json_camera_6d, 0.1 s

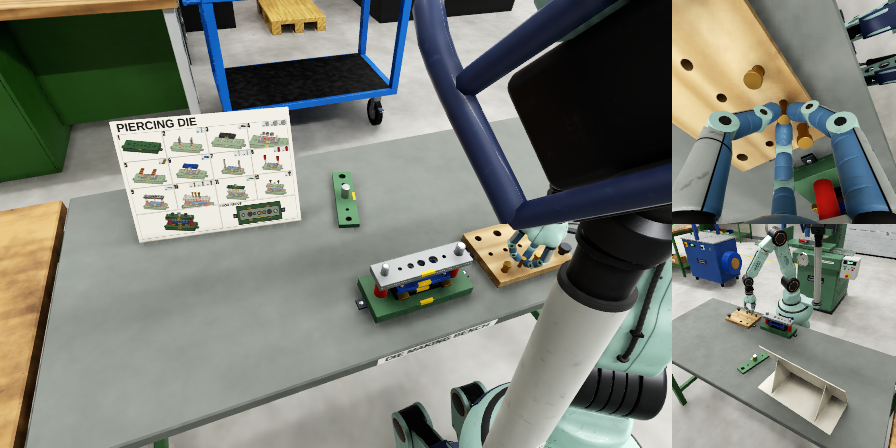R 455 82 909, -3 68 73, -71 50 -50, 9, tips 0 -12 146, 10 6 146, -12 7 146. Base. Camera 759, 3 -69 -73
{"arm": {"position": [0.455, 0.082, 0.909], "rotation": [0.708, 0.532, -0.464, -0.705, 0.504, -0.498], "gripper": 0.009, "thumb": [0.000, -0.012, 0.146], "index": [0.010, 0.006, 0.146], "middle": [-0.012, 0.007, 0.146]}, "base": [0.000, 0.000, 0.000]}

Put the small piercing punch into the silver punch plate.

{"arm": {"position": [0.455, 0.071, 0.898], "rotation": [0.708, 0.533, -0.463, -0.705, 0.504, -0.498], "gripper": 0.000, "thumb": [0.000, -0.005, 0.143], "index": [0.003, 0.002, 0.142], "middle": [-0.004, 0.002, 0.142]}, "base": [0.000, 0.000, 0.000]}
